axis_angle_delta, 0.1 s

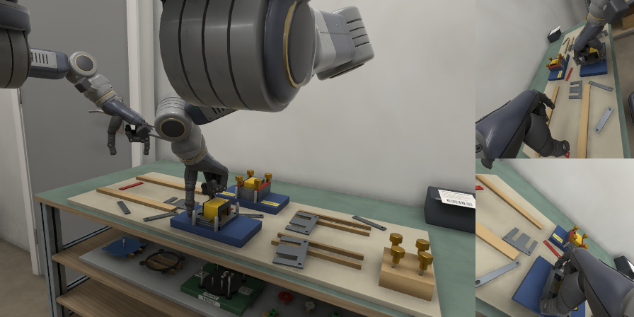R 401 40 62, 0 -1 -100, 100 1 0, 47, tips 15 4 125, 15 89 126, 6 44 74, -10 40 66, -21 39 59. L 435 299 145, 0 0 -100, -64 77 0, 46, tips 15 -5 124, 15 -88 126, 6 -43 75, -10 -40 67, -22 -40 59. Base. Camera -157 -336 329, 86 45 -23, 47 -88 4

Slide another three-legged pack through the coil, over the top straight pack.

right position: 0.0 0.6 0.2; rotation: -1.00 0.02 0.00 3.0; gripper: 4.8; thumb: 0.0 -0.1 0.0; index: 0.0 0.0 0.0; middle: 0.0 0.0 0.0; ring: 0.0 -0.1 -0.1; little: 0.0 0.0 0.0
left position: 0.0 0.0 0.0; gripper: 4.6; thumb: 0.0 0.0 0.0; index: 0.0 0.0 0.0; middle: 0.0 0.0 0.0; ring: 0.0 0.0 0.0; little: 0.0 0.0 -0.1
base: 0.0 0.0 0.0
